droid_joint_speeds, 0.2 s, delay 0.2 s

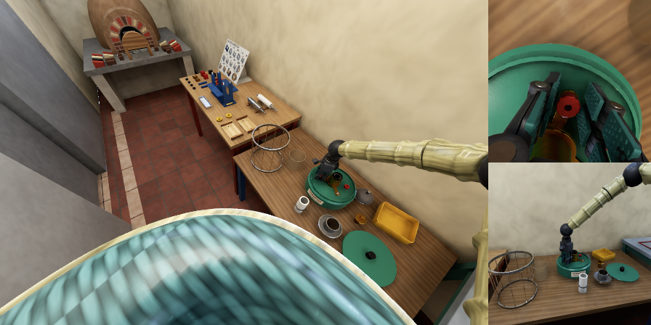R joints 97 6 43 79 -69 -47 -47, 790 58 817, 0 0 -100, 95 32 0, 32. Torso joints 780. Base. Camera 106 48 1621, 46 40 -79, 66 -75 0

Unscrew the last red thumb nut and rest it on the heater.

[0.08, -0.11, -0.20, -0.02, 0.26, 0.14, 1.90, 0.71, 0.004, 0.000, 0.000, 0.00]
